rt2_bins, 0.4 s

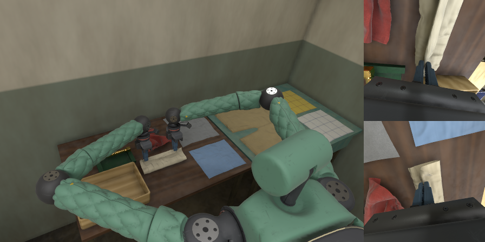R 736 90 61, -19 -3 -98, -97 -14 20, 2. L 711 266 60, -20 -3 -98, -97 -14 20, 6. Camera -224 486 1073, 72 -32 -62, -35 -93 7

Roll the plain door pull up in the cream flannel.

0 133 128 104 128 135 128 245 132 128 104 128 135 128 242
